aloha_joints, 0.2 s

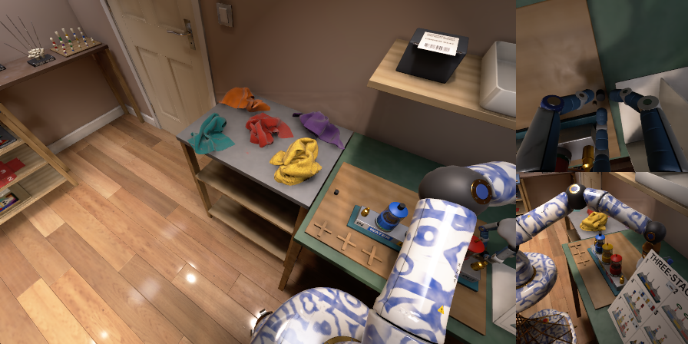R joints -9 65 -68 78 56 73 74, 552 -258 41, -3 -7 -100, -68 -73 7, 27, tips 0 -22 146, 19 11 146, -18 10 146. Torso joints 464. Base. Camera 4 192 682, 53 34 -78, 54 -84 0
[-0.164, 1.133, -1.182, 1.363, 0.985, 1.277, 1.298, 0.19, 0.000, -0.022, 0.146, 0.019, 0.011, 0.146, -0.018, 0.010, 0.146, 0.464, 0.000, 0.000, 0.000]

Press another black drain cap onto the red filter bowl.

[-0.162, 1.135, -1.160, 1.391, 1.011, 1.240, 1.277, 0.19, 0.000, -0.022, 0.146, 0.019, 0.011, 0.146, -0.019, 0.010, 0.146, 0.464, 0.000, 0.000, 0.000]
